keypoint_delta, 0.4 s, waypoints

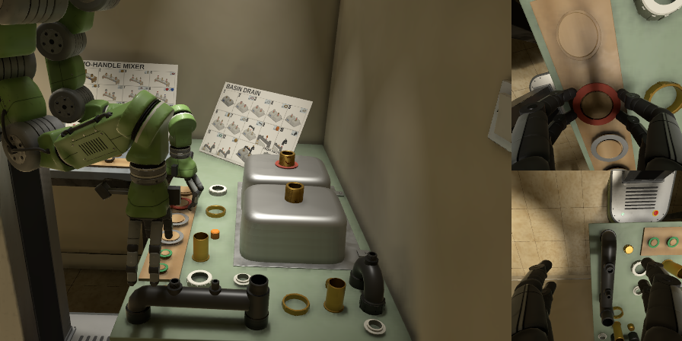R -165 461 691, 0 100 0, -2 0 100, 126, tips 18 -74 147, 18 74 147, -18 74 147, -18 -74 147. L -194 615 1202, 0 100 0, 97 0 -24, 57, tips 19 37 147, 18 -37 146, -18 -37 146, -18 37 146. Base. Camera 637, 2 38 92, 100 -5 0

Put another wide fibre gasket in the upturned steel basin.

R500500500501500500501500500 L509465496485499503514499496t500491499i500513498m500513498r500488498 B500500500
